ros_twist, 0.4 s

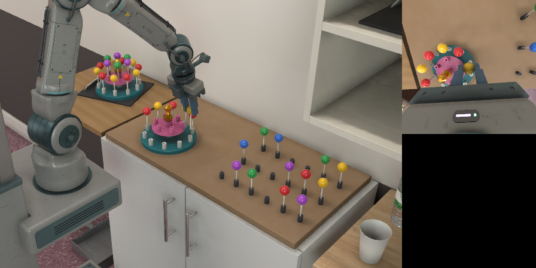R 467 -110 153, 24 4 -97, 2 -100 -3, 26. Base. Camera -565 -1136 976, 61 58 -53, 69 -72 1

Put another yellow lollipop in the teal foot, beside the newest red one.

twist: {linear: {x: -0.005, y: 0.000, z: -0.021}, angular: {x: -0.02, y: 0.01, z: 0.00}}
gripper: {position: 0.021}
cmd_vel: {linear: {x: 0.000, y: 0.000}, angular: {z: 0.000}}
